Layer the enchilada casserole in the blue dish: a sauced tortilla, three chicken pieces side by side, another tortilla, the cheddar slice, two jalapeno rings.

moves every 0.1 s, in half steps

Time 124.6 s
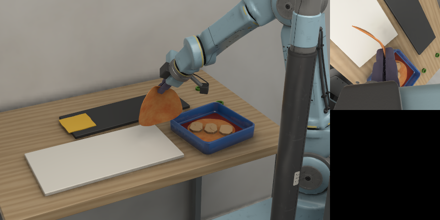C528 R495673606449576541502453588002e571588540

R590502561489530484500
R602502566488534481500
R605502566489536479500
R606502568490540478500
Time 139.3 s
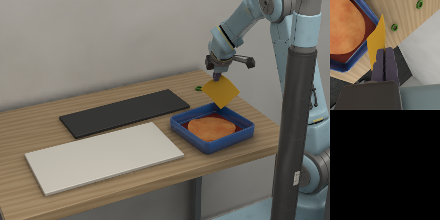C528 R537682645491587549485450585002e566592556

hold
hold
hold
hold
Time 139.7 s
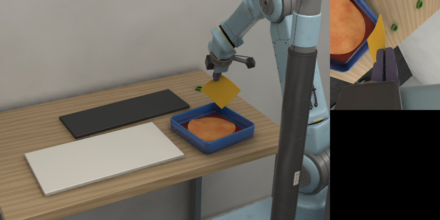C528 R537682645491587549485450585002e566592556

hold
hold
hold
hold
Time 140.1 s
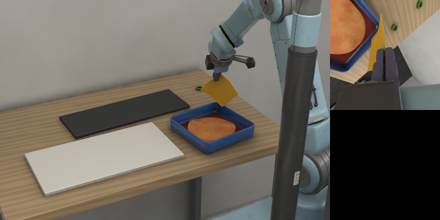C528 R537682645491587549485450585002e566592556

hold
hold
R500502500
R499514497
